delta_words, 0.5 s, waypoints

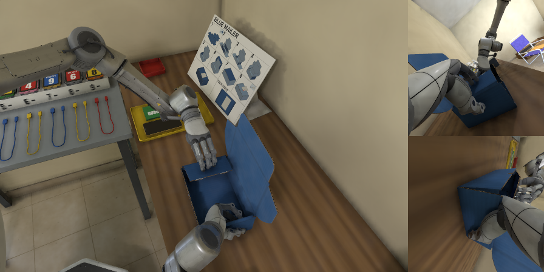R 94 770 350, 77 61 17, -38 24 89, 5, tips 15 31 136, 25 54 133, 6 51 125, -12 45 118. L -12 713 536, 21 81 -54, -30 58 76, 59, tips 13 -14 134, 25 -90 135, 6 -88 135, -11 -89 131. Base. Camera 795, 0 74 68, 100 1 0

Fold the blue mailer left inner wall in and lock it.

R right 2 down 13 near 2 tipaway 1 tipright 3 close 5t504521495i498494498m499494495r503495496 L right 15 down 5 near 8 tipaway 14 tipleft 5 open 1t500500500i500501500m500498501r500500500 B500500500
